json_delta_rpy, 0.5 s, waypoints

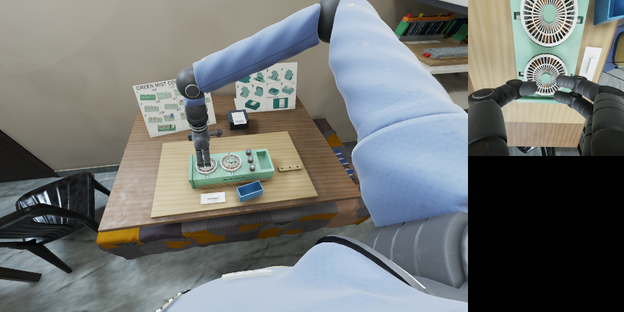R 664 -58 945, -1 1 -100, -98 18 1, 29, tips 0 -26 158, 15 25 160, -15 25 160. Base. Head -18 50. Camera 131 -28 1579, 61 -19 -77, -30 -95 0

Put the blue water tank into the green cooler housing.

{"arm": {"position": {"x": 0.3, "y": -0.8, "z": 5.2}, "rotation": {"roll": -0.7, "pitch": -0.7, "yaw": 0.0}, "grip": 0.21, "thumb": {"thumb_x": 0.0, "thumb_y": -4.0, "thumb_z": 4.0}, "index": {"index_x": 0.0, "index_y": 3.6, "index_z": 3.5}, "middle": {"middle_x": 0.0, "middle_y": 4.1, "middle_z": 3.5}}, "base": {"forward": 0.0, "left": 0.1, "turn_left": 0.0}, "head": {"pan": -0.1, "tilt": 0.0}}
